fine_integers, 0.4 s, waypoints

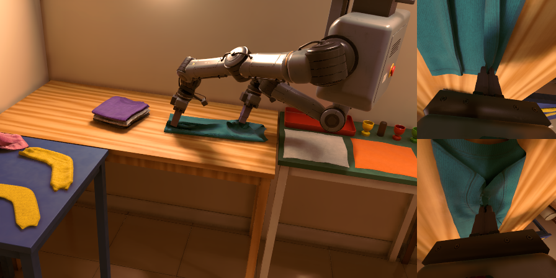R 444 -116 862, 13 35 -93, -69 71 17, 4. L 674 66 841, 22 18 -96, -44 90 6, 5. Base. Camera -258 1356 1628, 45 -76 -47, -84 -54 7
44389,-11618,86191,-10319,26636,4170,367,67411,6550,84060,-6347,28029,1833,469,0,0,0

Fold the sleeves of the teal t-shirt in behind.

45170,-12867,83963,-12661,26658,4228,0,67653,5933,83068,-6280,27859,2200,644,4,-9,-1
